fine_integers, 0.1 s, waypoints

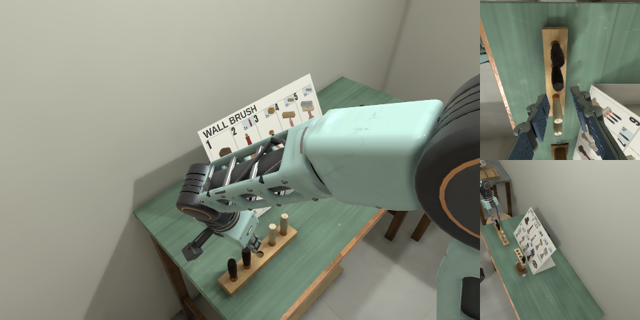R 433 -22 140, 9 -33 -94, 97 26 0, 36. Base. Camera 139 224 751, 56 -47 -69, -68 -73 -5
43333,-2237,14048,17281,22586,-3051,3648,0,0,0

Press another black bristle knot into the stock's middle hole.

43333,-2237,10048,17277,22617,-3111,3648,13,25,0
